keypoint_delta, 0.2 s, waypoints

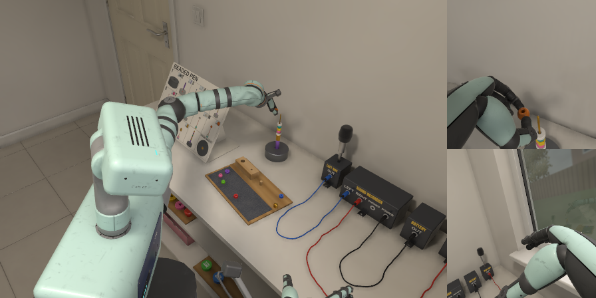R 151 543 331, 45 44 78, 90 -21 -39, 81, tips 13 -10 103, 18 89 104, 3 90 105. L 207 766 1219, 57 82 1, 2 0 -100, 5, tips 15 -25 90, 15 -50 92, 6 -37 56. Base. Camera 981, 0 62 79, 100 0 0

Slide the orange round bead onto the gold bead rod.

R500500500 L499500499500500505501500496t500498499i501503498m500500500 B500500500
